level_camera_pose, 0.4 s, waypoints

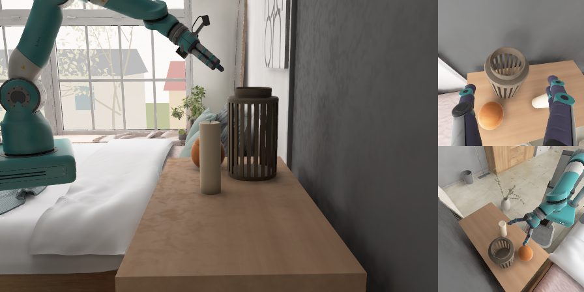R -6 7 1103, 76 62 -18, -14 -11 -98, 106, tips 0 -63 122, 10 62 123, -10 62 123. Camera 320, 0 21 98, 100 1 0
R499502526576562482486489402106t500500500i500500500m500500500

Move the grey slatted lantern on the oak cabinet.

R524510522568573503504500400106
